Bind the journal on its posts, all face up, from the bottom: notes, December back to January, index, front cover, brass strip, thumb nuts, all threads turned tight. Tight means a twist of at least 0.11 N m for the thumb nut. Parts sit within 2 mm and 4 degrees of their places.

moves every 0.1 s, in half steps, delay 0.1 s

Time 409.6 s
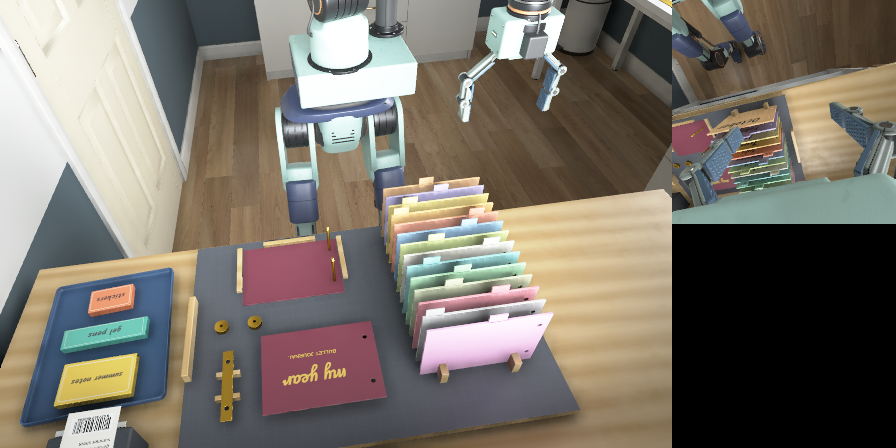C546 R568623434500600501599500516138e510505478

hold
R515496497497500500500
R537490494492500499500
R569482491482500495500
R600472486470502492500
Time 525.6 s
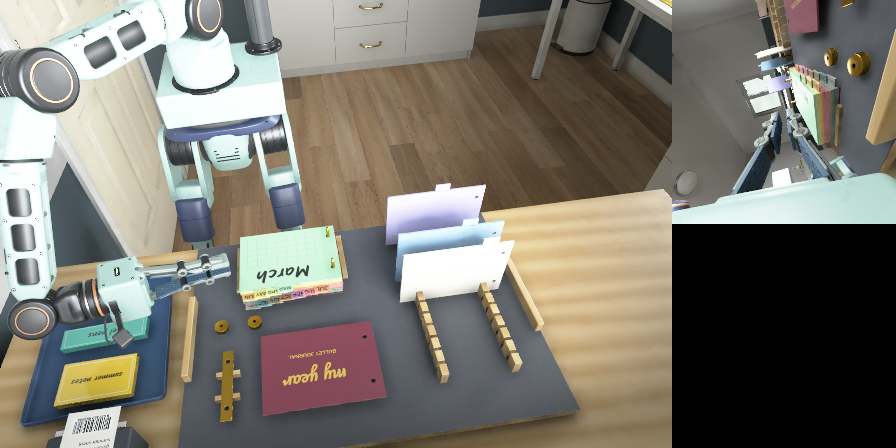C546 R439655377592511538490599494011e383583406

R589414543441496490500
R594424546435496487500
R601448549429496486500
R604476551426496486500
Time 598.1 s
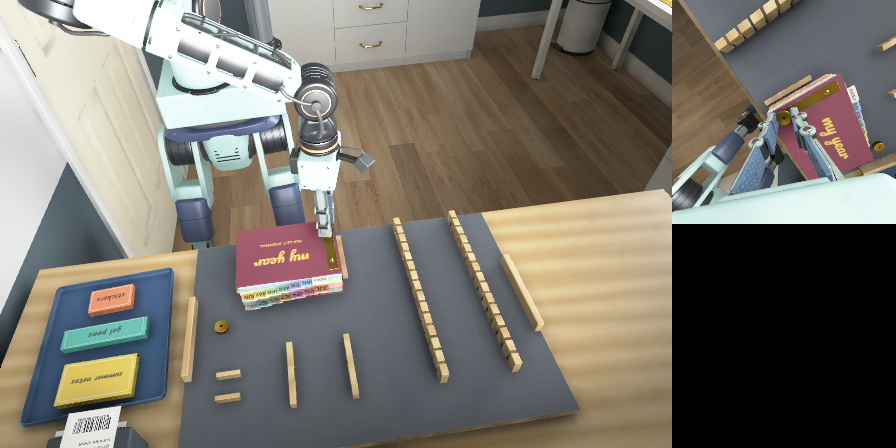C546 R485663407499600500483500401024e408551408

R500500500500608500500
R500500500500608500500e518472515
R499500498498608501500
R499500498498608501500e520470515
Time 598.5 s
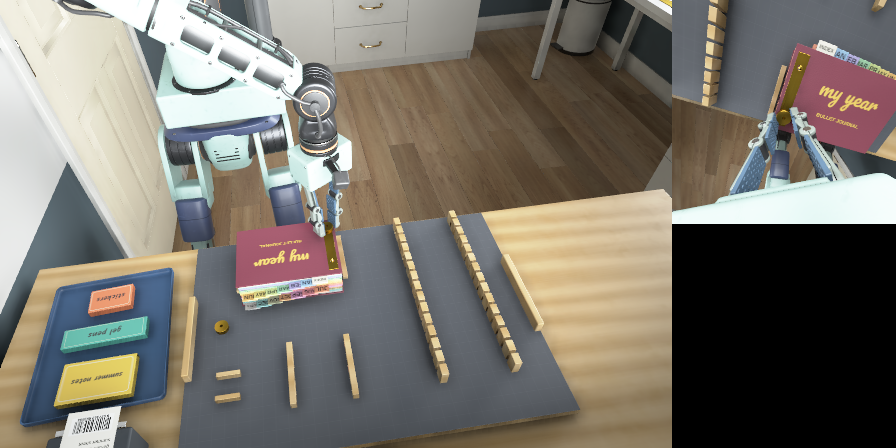C546 R485663407500600500418500443024e411545410

R499500498500608500500
R499500498500610500500
R499500498498608501500
R499500498498602501500e525472522
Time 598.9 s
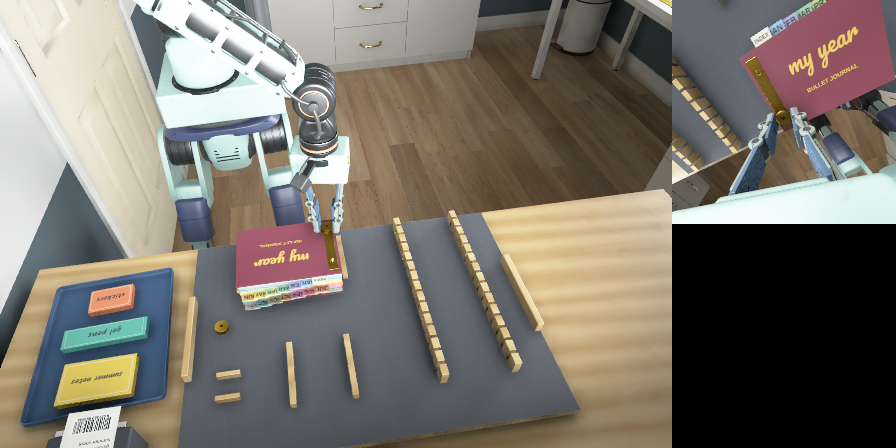C546 R485663407500600501402500520024e416539414

R499500498498578501500
R497500500500554500500
R497498500500540500500
R497498500500536500500
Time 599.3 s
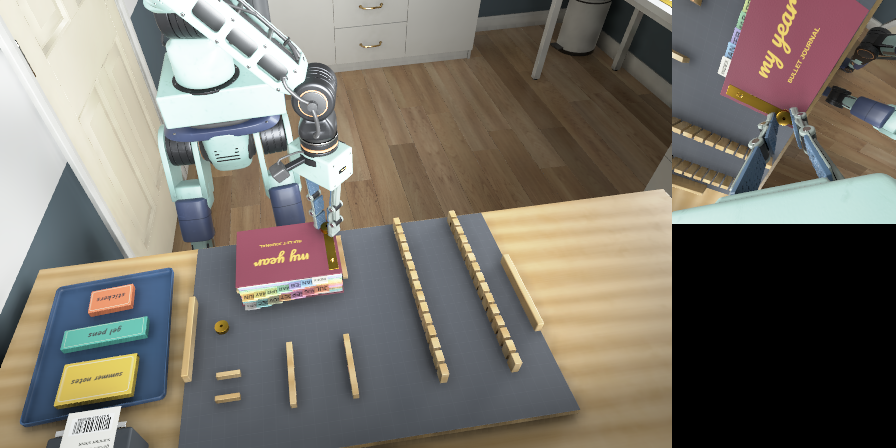C546 R485663407500600500426500567024e421534418

R498500501500534500500
R498500501498540501500
R498500501500566500500
R498500501500592500500e523482518
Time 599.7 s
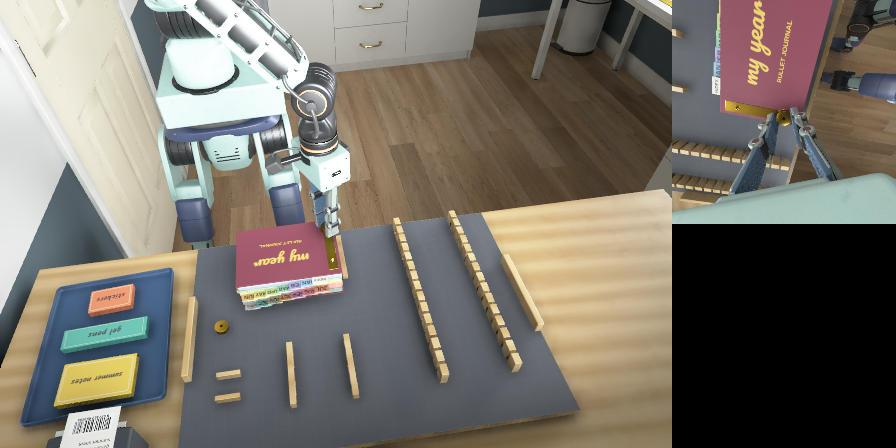C546 R485663407500600500450500586024e423532420

R498500501500604500500
R498500501500608500500
R498500501500610500500
R498500501500608500500
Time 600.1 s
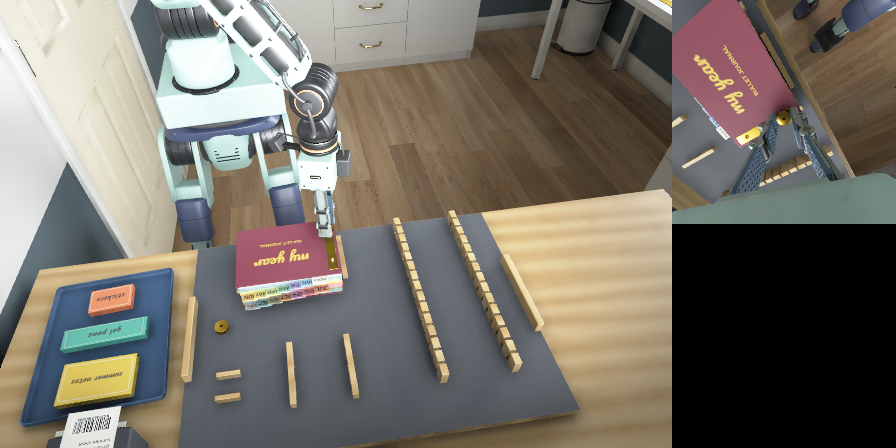C546 R485663407500600500524500597024e429527424

R498500501500608500500
R500500500501608502500e529486521
R500500500501608502500
R498500501500608500500
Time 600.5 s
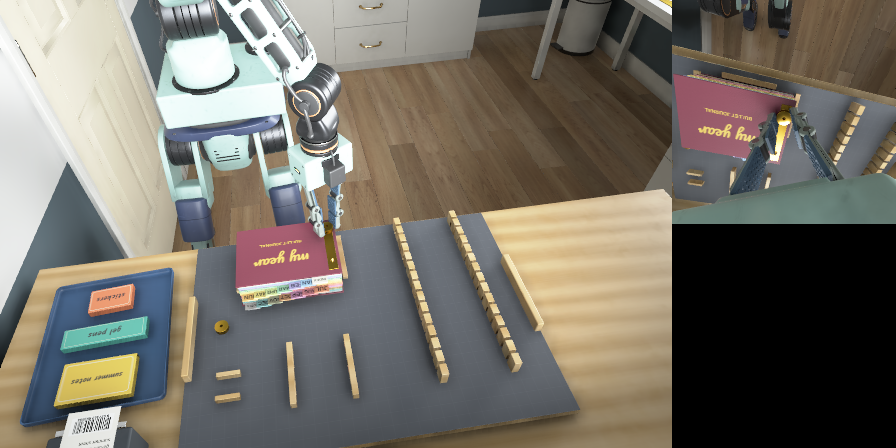C546 R485663407499600500587500549024e436524430

R498500501499608498500
R498500501500610500500
R500500500500606500500e528492522
R500500500500608500500
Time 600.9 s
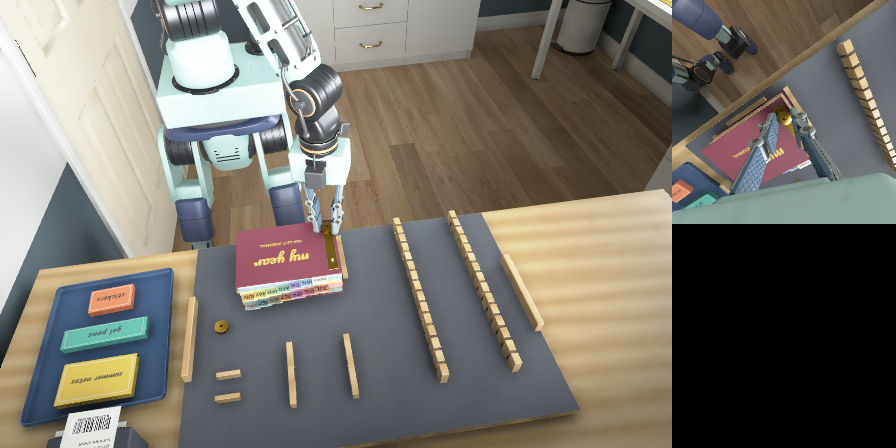C546 R485663407500600500596500471024e443521435

R498500501500608500500
R498500501498606501500
R500500500498590501500
R500500500500568500500
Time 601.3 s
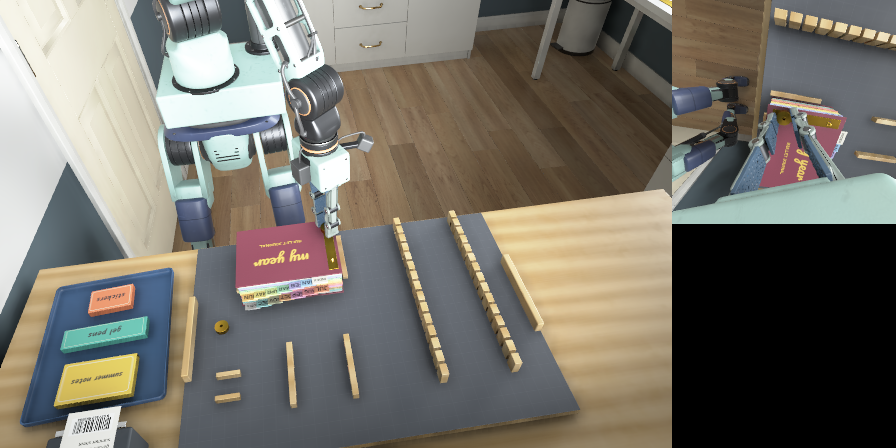C546 R485663407499600500547500412024e449520440

R500498500500544500500e505500507
R500498500500524500500
R500500500500514500500
R500500500500500500500
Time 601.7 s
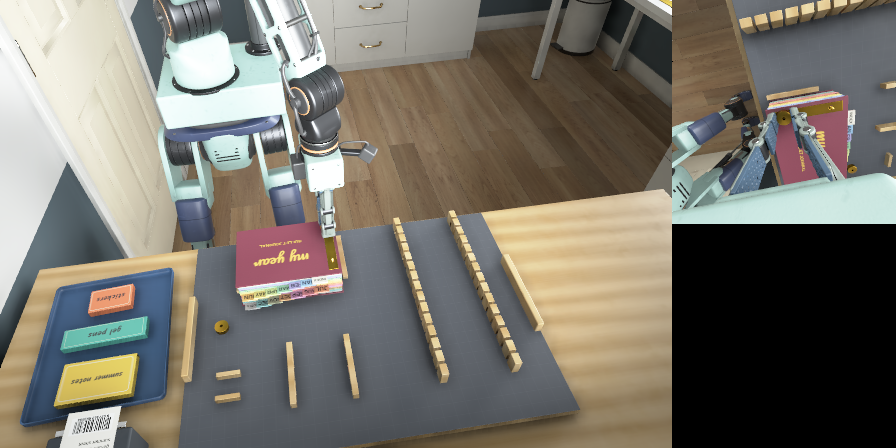C546 R485663407499600500520500402024e451520442

hold
hold
hold
hold
R500500500500520500500
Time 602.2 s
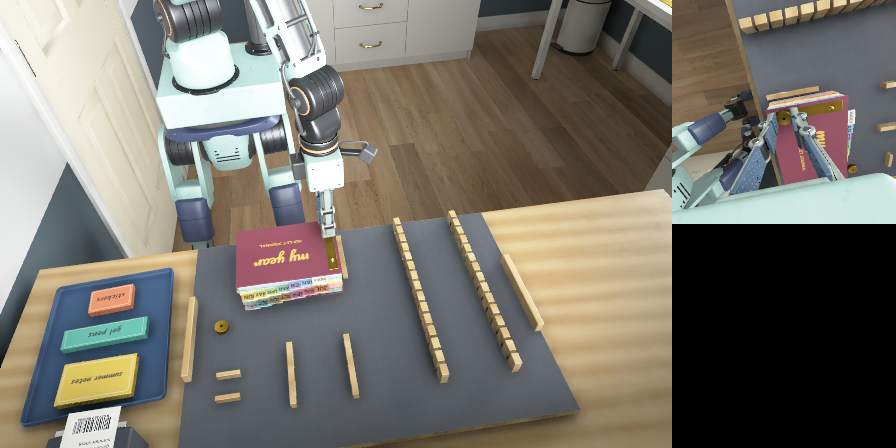C546 R485663407499600500521500402024e451520442

R500500500500540500512
R500500500500532500500
hold
hold
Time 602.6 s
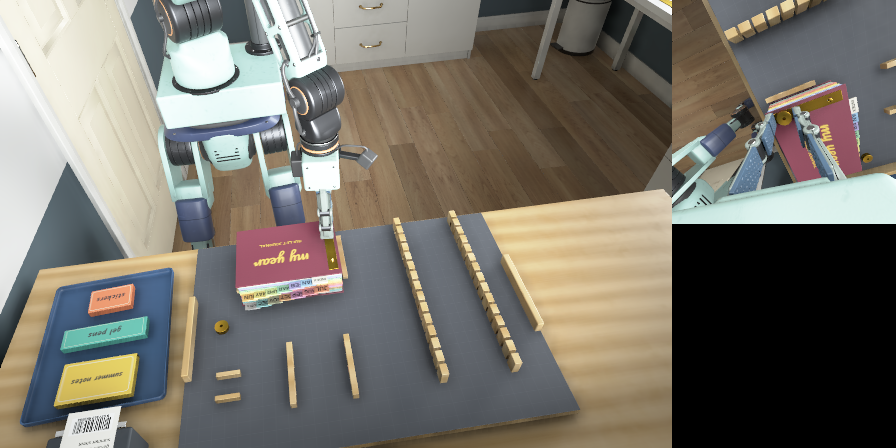C546 R485663407499600500501500400035e453520443

R500498500500492500500
R500490500500454500500
R500478500500416500500
R499466498500398500500
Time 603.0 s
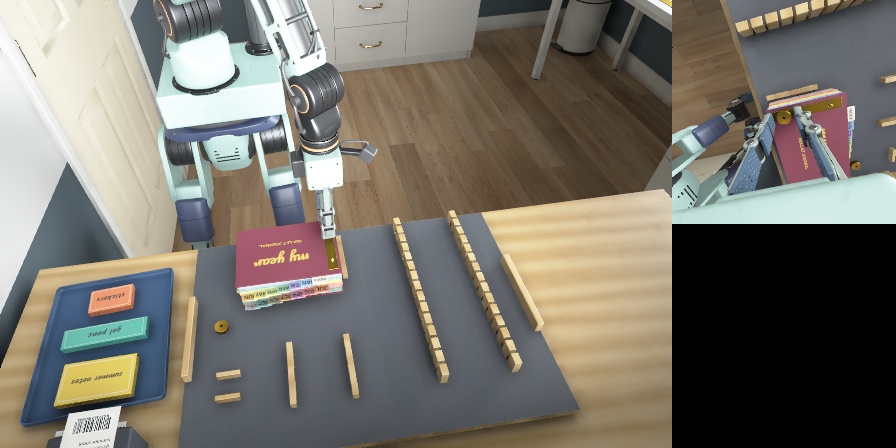C546 R485661407499600500524500403036e452519443

R493460493498392501500
R474470477500392500500e442492484
R457486459501392502500e437502466
R448498451501394502500
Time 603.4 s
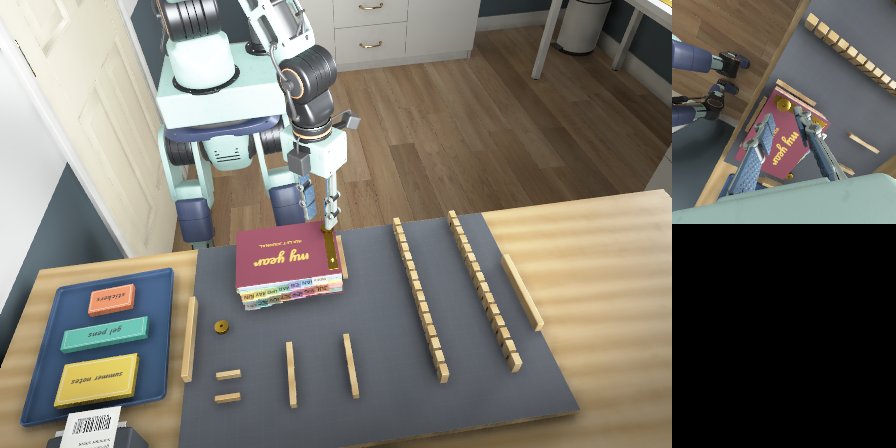C546 R481654404500600499586500450036e442516442

R447502449501392502500
R448502451500392500500
R448502451500392500503
R447502449500394500500
